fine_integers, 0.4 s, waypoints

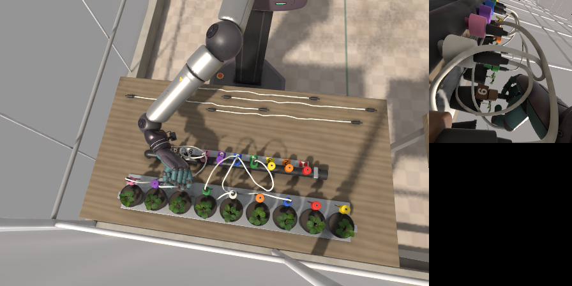R 788 -175 118, 94 2 -35, 9 95 29, 13, tips 18 27 107, 17 68 107, 6 42 71, -10 40 66, -21 39 59. Base. Camera 866 17 909, -30 -11 -95, -15 99 -7
78844,-17483,11774,2820,19145,2215,1307,1834,2710,10693,1735,6814,10651,623,4219,7114,-965,4000,6607,-2128,3878,5939,0,0,0

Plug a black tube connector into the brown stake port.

78639,-16471,14325,526,18631,1038,1155,1730,2851,10643,1769,6458,10749,574,4627,7836,-973,4015,6643,-2080,3870,5923,24,-6,1
